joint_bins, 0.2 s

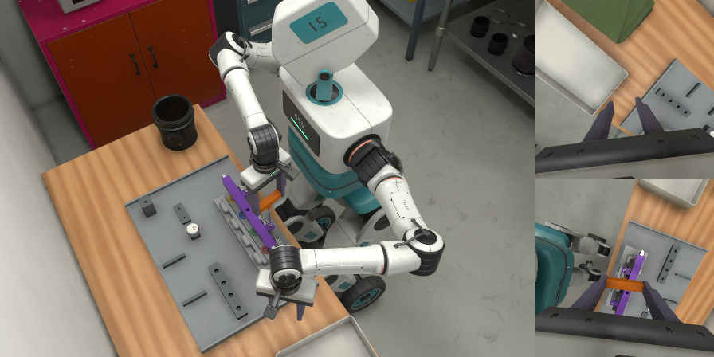R joints 133 -13 -100 75 -45 85 159, 326 142 243, 0 0 -100, 97 23 0, 79. L joints 140 67 -126 93 -71 100 70, 427 426 208, 0 0 -100, 74 -67 0, 50. Torso joints 278. Base. Camera 652 873 1464, -24 -53 -81, -88 47 -5

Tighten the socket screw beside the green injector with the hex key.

128 128 128 128 128 128 128 137 128 128 128 128 128 128 128 99 128 128 128 128
